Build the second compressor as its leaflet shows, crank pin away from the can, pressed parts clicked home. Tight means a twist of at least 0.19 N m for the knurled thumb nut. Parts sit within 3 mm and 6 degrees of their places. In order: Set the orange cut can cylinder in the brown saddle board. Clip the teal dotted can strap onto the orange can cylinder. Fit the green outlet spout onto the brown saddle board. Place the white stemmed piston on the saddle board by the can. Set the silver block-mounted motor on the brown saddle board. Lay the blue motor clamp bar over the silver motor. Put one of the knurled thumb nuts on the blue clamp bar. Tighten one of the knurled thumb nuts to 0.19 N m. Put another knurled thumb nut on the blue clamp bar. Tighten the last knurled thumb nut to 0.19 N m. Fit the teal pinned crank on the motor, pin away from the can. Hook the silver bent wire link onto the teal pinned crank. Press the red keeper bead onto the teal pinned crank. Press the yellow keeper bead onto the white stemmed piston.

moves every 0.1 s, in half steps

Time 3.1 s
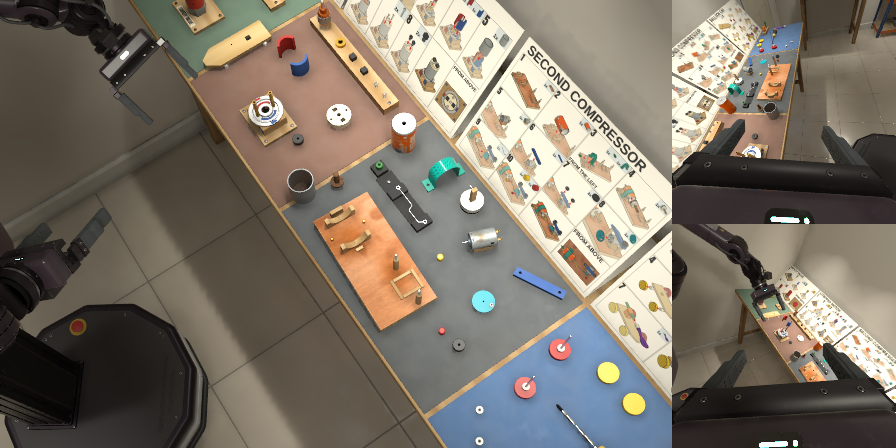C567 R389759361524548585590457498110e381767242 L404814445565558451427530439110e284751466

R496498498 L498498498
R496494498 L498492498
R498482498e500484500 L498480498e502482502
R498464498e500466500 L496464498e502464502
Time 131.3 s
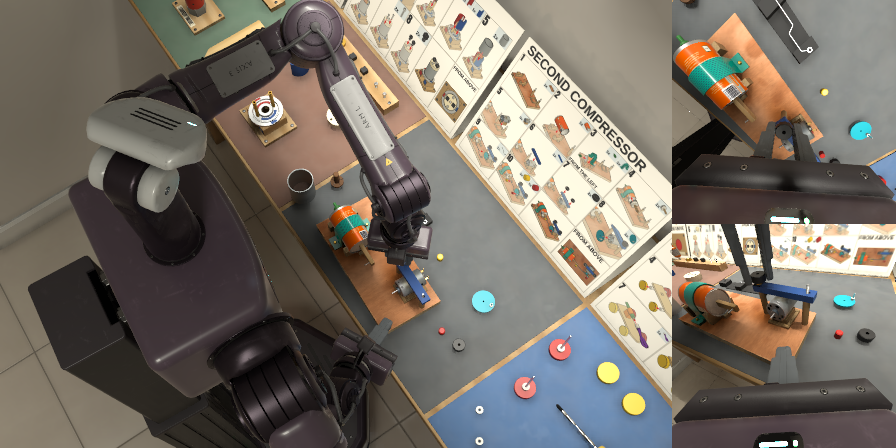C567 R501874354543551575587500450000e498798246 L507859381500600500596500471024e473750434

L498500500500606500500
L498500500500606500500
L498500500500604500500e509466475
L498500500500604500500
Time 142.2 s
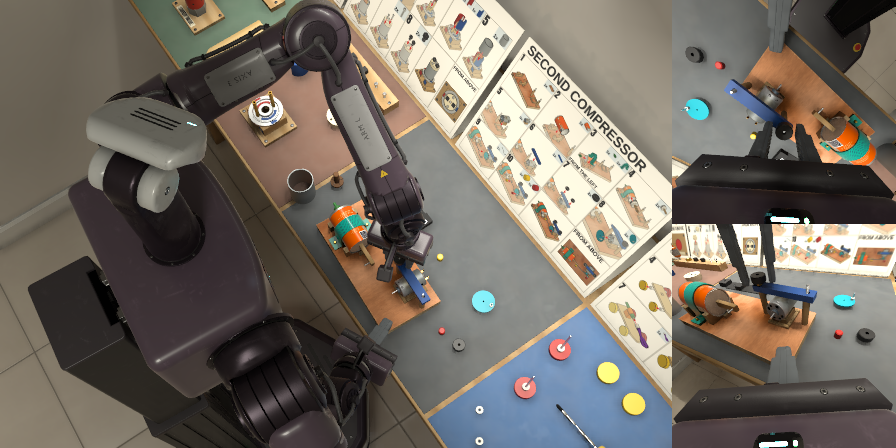C567 R501874354543551575587500450000e498797246 L507860381500600500405500532032e477736422

L498500500500396500500
L498500500500396500500
L498500500500396498500
L498498500500396498500
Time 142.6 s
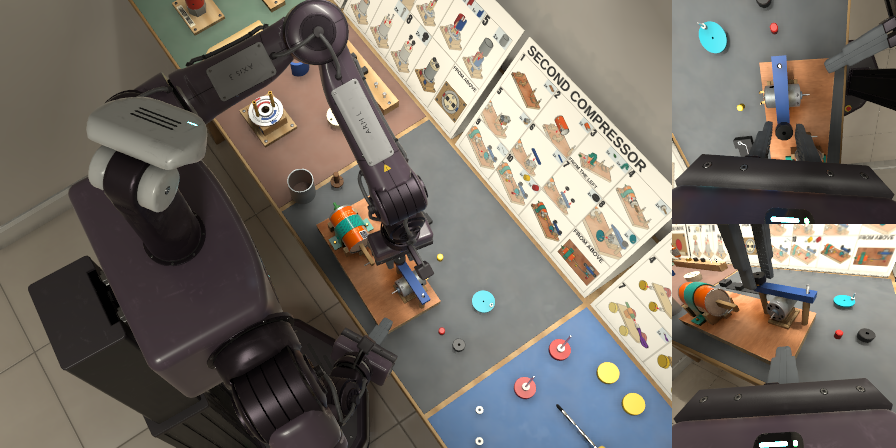C567 R501874354543551575587500450000e498797246 L507860380500600500411500454032e475743429

L498498502500394500500
L498500502500394500500
L498500500500396500500
L498500500500396500500
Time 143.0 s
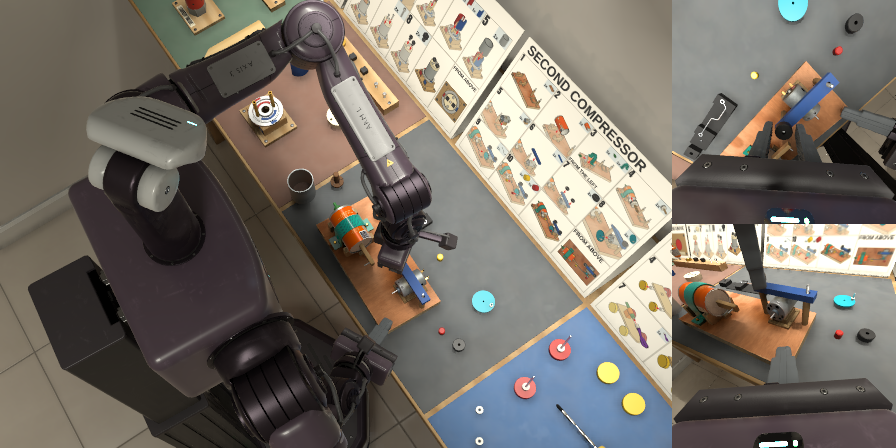C567 R501874354543551575587500450000e498797246 L507860381500600500473500404032e473752434

L498500500500396500500e493528511
L498500502500396500500
L498498502500396498500
L498498500500396500500
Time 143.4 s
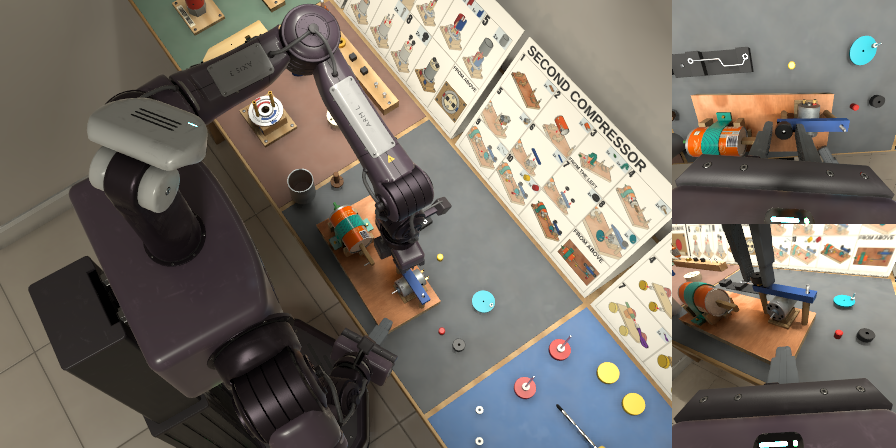C567 R501874354543551575587500450000e499798246 L507860381500600500551500414032e471758437

L498500500500396500500
L498500502500396500500e494524503
L498500500500394500500e500504498
L498500500500394500500
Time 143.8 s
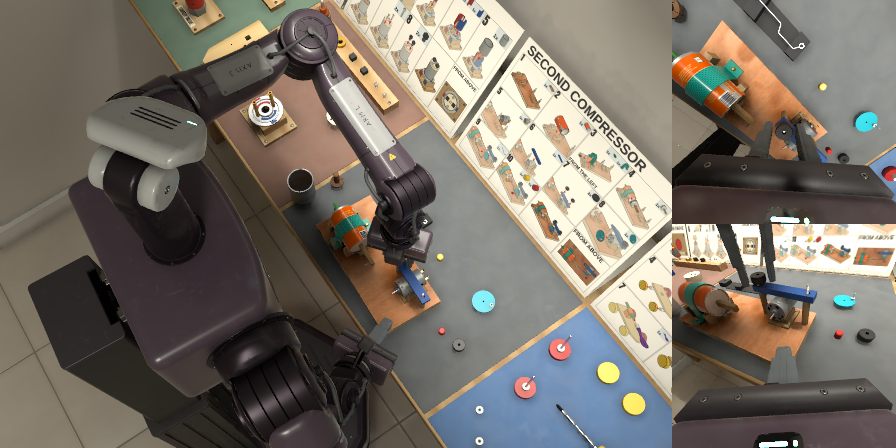C567 R501874354543551575587500450000e498797246 L507860381500600500597500477032e470763437

L498498500500396500500e502502496
L498498502500396500500e502496498
L500498502500396500500e502494498
L498500500500396500500e500500500
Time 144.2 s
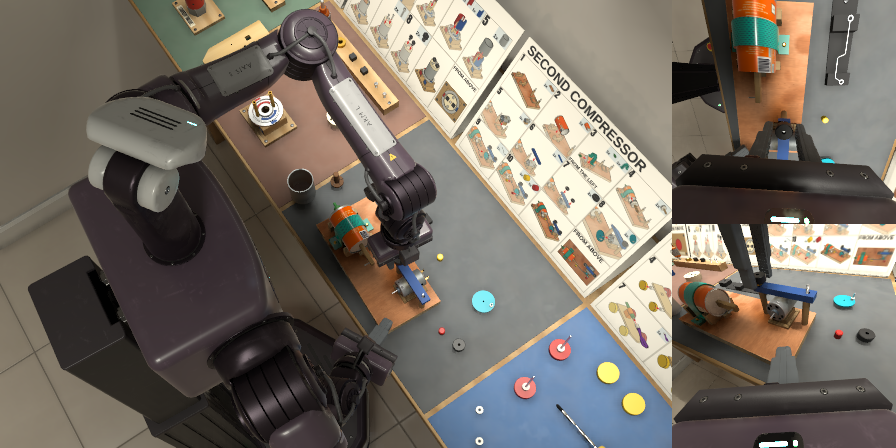C567 R501874354543551574587500450000e498797246 L507859381500600500584500555032e470763437

L498498500500396500500e500506498
L496500500500394500500e500502500
L498500502500394500500e500500500
L498498502500396500500e500498500
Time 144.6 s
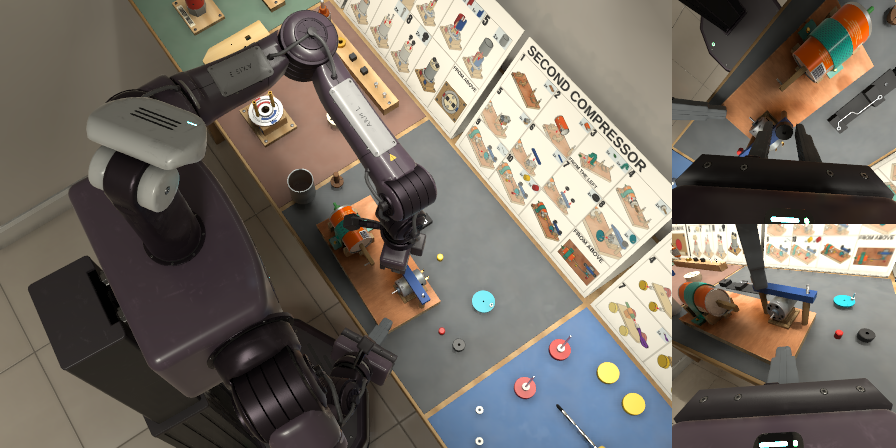C567 R501874354543551575587500450000e498797246 L507860381500600500527500596032e470764437

L498498500500420500500
L498500500500462500500
hold
hold
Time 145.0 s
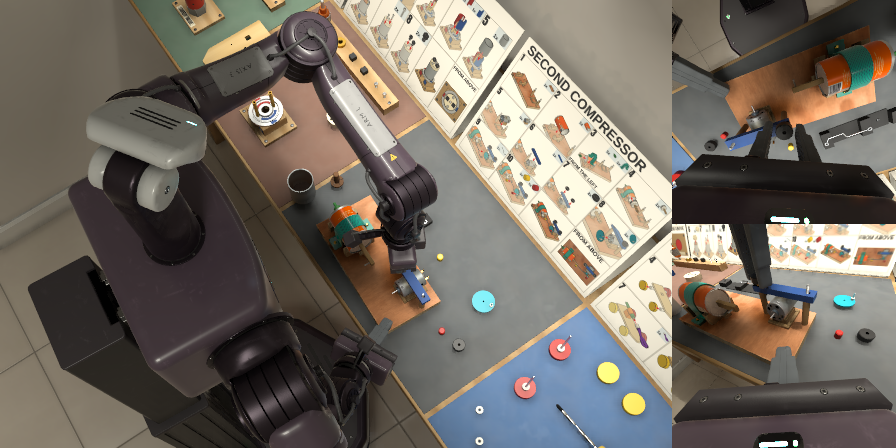C567 R501874354543551575587500450000e498797246 L507860381500600500491500600032e470764437

L498498502500500498468
hold
hold
hold
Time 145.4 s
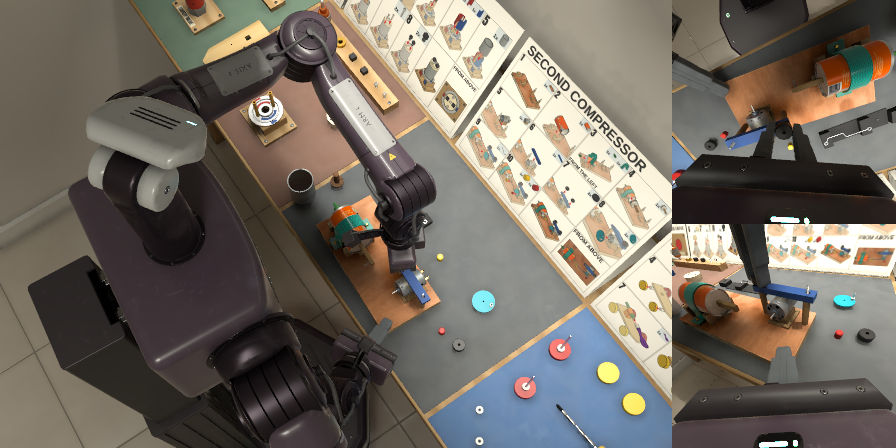C567 R501874354543551575587500450000e498797246 L507859381500600500491500600024e469764438

hold
hold
L500500500500508500500
L500500500500548500500
L500500500500588500500e509472495
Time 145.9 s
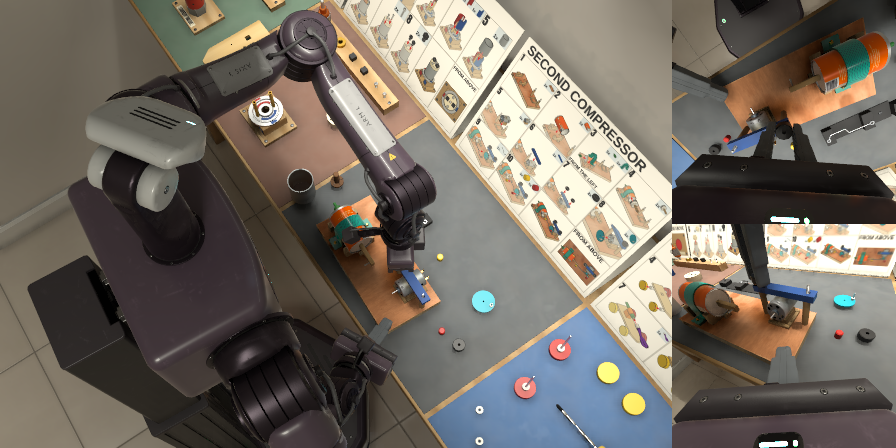C567 R501874354543551574587500450000e498797246 L507859381500600500507500600024e470763437

L498500500500604500500
L498500500500608500500
L498500500500608500500e512466487
L498500500500608500500
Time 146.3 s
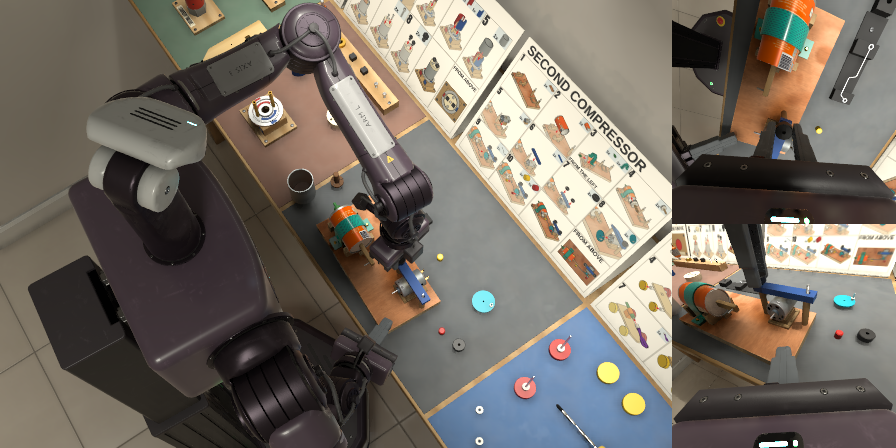C567 R501874354543551575587500450000e499798246 L507859381500600500577500563024e472756436

L498500500500608500500
L498500500500608500500e510466483
L498500500500608500500
L498500500502608500500
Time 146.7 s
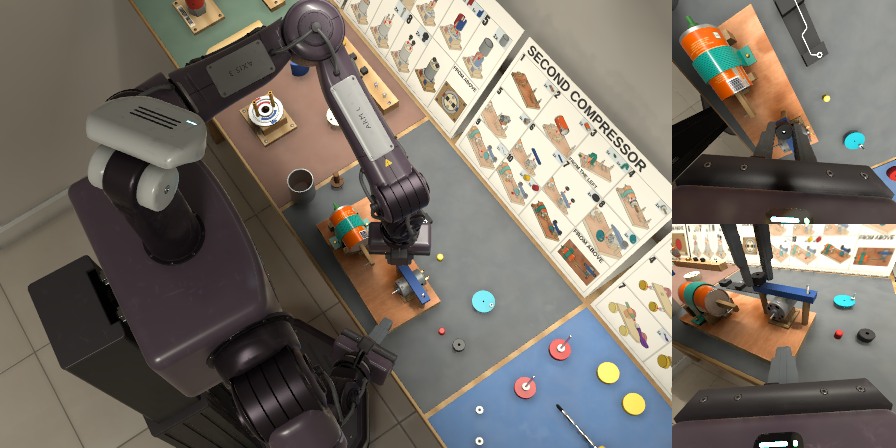C567 R501874354543551574587500450000e498797246 L507859381500600500599500485024e474748433

L498500500502608500500
L498500500500606500500e509464475
L498500500500606500500
L498500500500608500500
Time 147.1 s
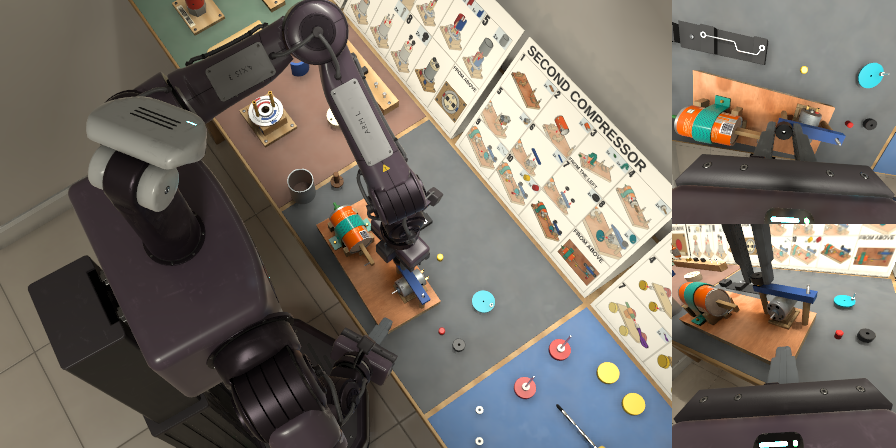C567 R501874354543551575587500450000e498797246 L507859381500600500556500417024e476741427

L498500500500608500500
L498500500500608500500e504478480
L498500500500608500500e503496490
L498498500502608500500e500498500
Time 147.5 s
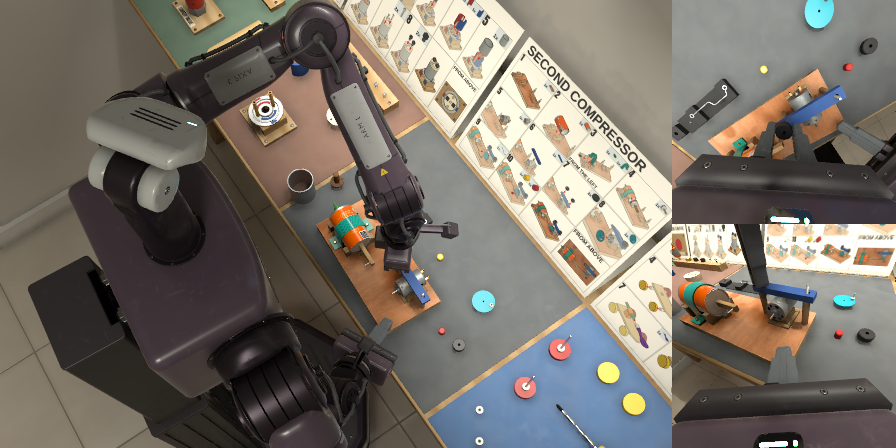C567 R501874354543551575587500450000e498797246 L507860381500600500476500403024e477736424

L498498502500608500500e500500498
L498498502500608500500e500498498
L498498502500606500500e500496498
L498498502500608500500e500500500
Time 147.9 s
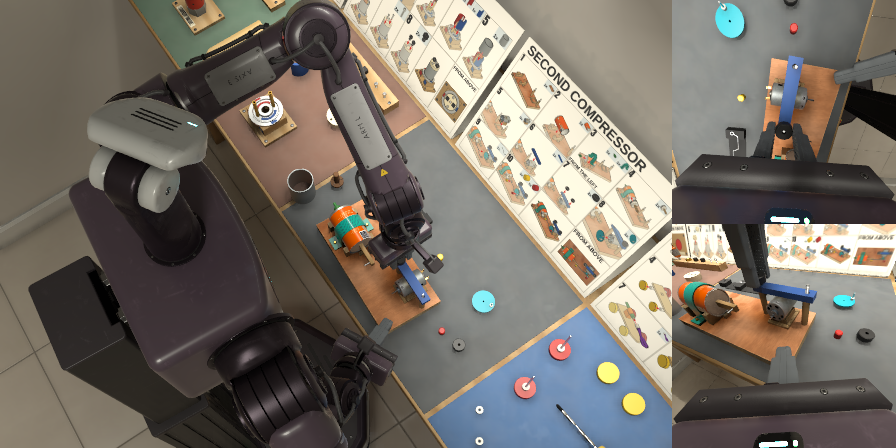C567 R501874354543551575587500450000e498797246 L507860381500600500412500452024e477736423

L498498502500610500500e500504504
L498498500500608500500e500502504
L498498500500608500500e503496490
L498498500500604500500
